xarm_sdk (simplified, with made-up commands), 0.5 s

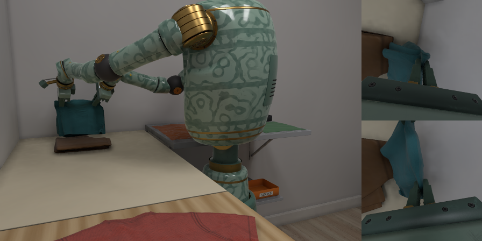R 638 -27 981, 72 -20 -67, 50 -51 70, 8. L 741 73 984, 59 -39 -71, 50 -52 69, 7. Base. Camera -248 1047 1125, 38 -91 -17, -92 -39 0
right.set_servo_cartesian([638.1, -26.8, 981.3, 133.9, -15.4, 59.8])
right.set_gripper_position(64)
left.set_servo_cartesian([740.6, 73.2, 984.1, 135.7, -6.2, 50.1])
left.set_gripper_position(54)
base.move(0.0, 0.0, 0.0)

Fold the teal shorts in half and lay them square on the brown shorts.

right.set_servo_cartesian([622.1, -10.5, 971.5, 133.8, -15.4, 59.7])
right.set_gripper_position(43)
left.set_servo_cartesian([724.8, 90.2, 974.3, 135.2, -5.9, 50.2])
left.set_gripper_position(35)
base.move(0.2, 0.1, 0.0)
